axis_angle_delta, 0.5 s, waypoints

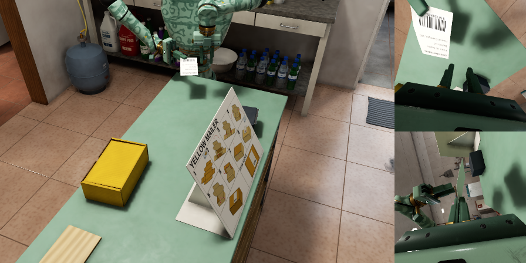R 485 -60 164, 68 73 0, -1 0 -100, 0. L 576 40 205, 11 0 -99, -4 100 0, 30. Base. Camera 1923 0 950, -76 0 -65, -1 100 1

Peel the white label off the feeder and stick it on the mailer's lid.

right position: 0.1 0.1 0.0; gripper: 0.0
left position: 0.0 0.1 0.1; rotation: -0.82 0.03 -0.57 0.2
base: 0.0 -2.5 2.6
